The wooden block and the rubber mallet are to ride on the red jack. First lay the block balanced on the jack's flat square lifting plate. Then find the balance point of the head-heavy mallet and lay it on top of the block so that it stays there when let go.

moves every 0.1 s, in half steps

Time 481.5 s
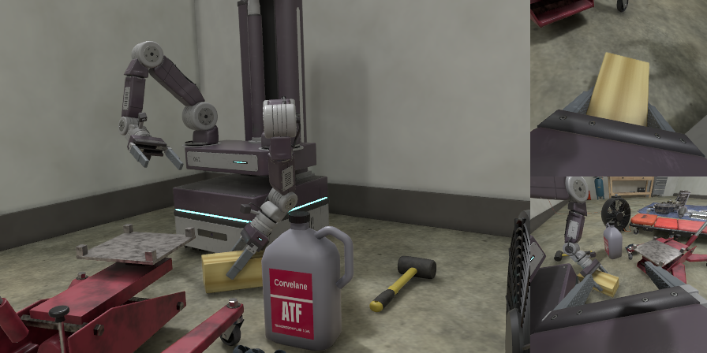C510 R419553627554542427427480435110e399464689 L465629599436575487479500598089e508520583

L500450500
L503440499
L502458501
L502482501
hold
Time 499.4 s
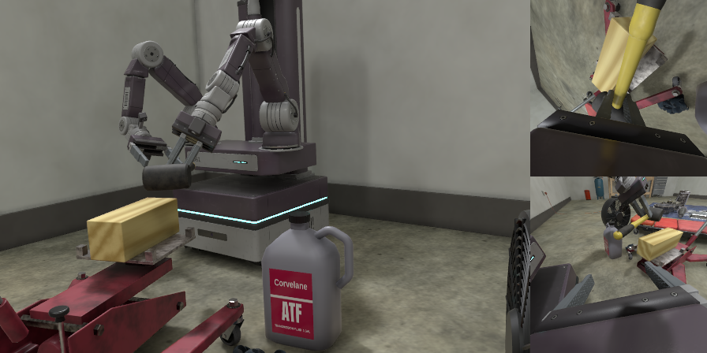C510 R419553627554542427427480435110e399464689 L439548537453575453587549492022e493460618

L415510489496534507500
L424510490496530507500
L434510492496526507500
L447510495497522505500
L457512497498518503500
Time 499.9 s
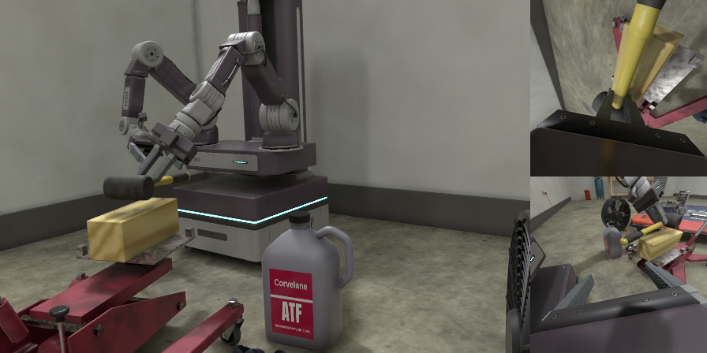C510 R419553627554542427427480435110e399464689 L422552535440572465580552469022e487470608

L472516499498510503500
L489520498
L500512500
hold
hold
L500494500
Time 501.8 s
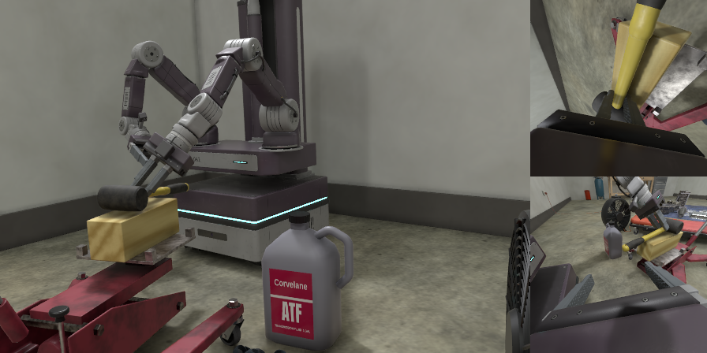C510 R419553627554542427427480435110e399464689 L419558534438571466578552466022e485474605

L500502500
L500500500
L500498500
hold
hold
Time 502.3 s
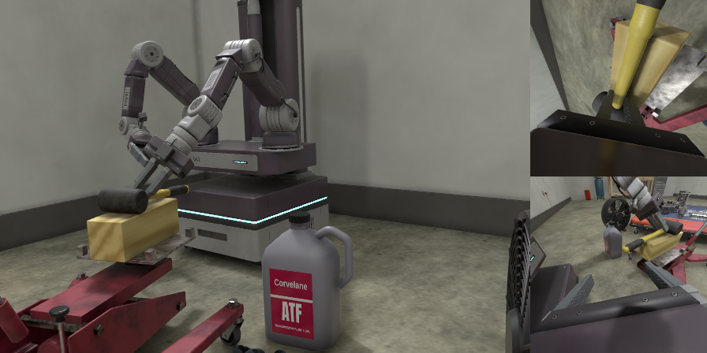C510 R419553627554542427427480435110e399464689 L419559534438571466578552467022e485475604

L502496501500500500510
hold
hold
L502500501
hold
hold
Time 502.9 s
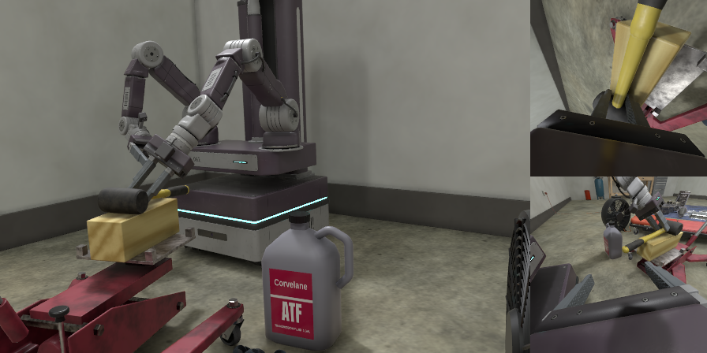C510 R419552627554542427427480435110e399464689 L419559534438571466578552467032e485475604

L514482509
L531462515
L544444521
L552438526500500500540
L551436535500500500540
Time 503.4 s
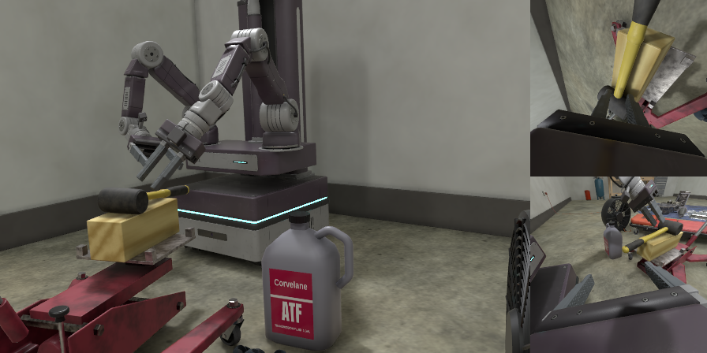C510 R419553627554541427427480435110e399464689 L428549538438571466578552466032e491466611

L548438540500500500540
L540446542503500499540
L535454539503500499540
L528464534500500500533
L521472527
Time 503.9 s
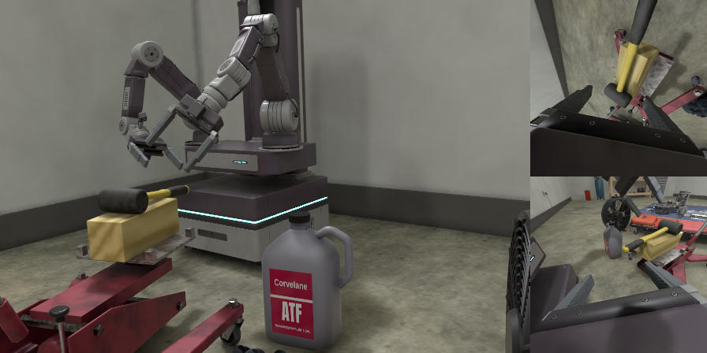C510 R419552627554541427427480435110e399464689 L438536548438570465578553467110e499456624

L511484516
hold
hold
hold
hold
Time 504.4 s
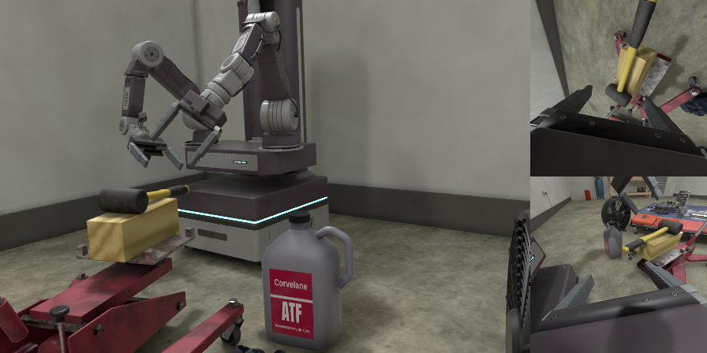C510 R419553627554542427427480435110e399464689 L440534550438570465578553467110e500454626

hold
hold
hold
hold
hold
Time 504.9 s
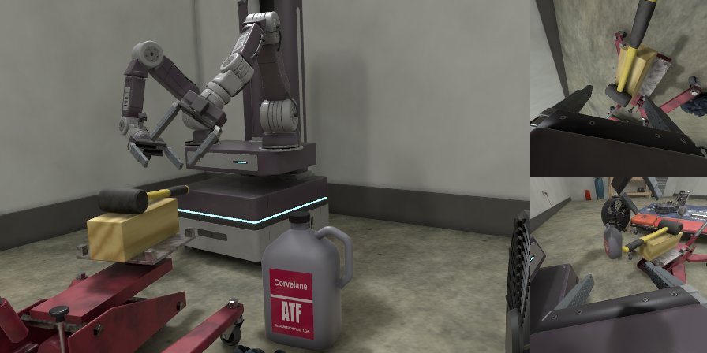C510 R419553627554542427427480435110e399464689 L440534550438570466578553467110e500454626

done
